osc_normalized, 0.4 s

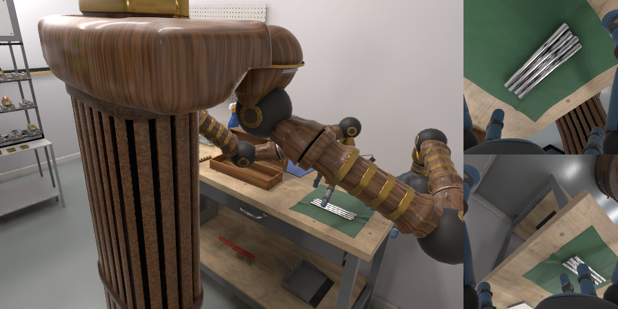R 602 -475 126, 0 0 -100, -7 100 0, 195, tips 0 -110 179, 146 0 157, 0 109 179, -146 0 157. L 651 -211 90, 4 -3 -100, 7 -100 3, 195, tips 0 110 179, 146 0 158, 0 -110 179, -146 0 158. Base. Camera -436 -684 724, 64 66 -40, 73 -69 3

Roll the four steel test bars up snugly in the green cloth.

[0.000, 0.000, 0.000, 0.000, 0.000, 0.000, -1.00, 0.000, 0.000, 0.000, 0.000, 0.000, 0.000, 0.000, 0.000, 0.000, 0.000, 0.000, 0.000, -0.049, 0.074, -0.078, 0.044, 0.043, 0.000, -1.00, 0.000, 0.000, 0.000, 0.000, 0.000, 0.000, 0.000, 0.000, 0.000, 0.000, 0.000, 0.000, 0.000, 0.000, 0.000]
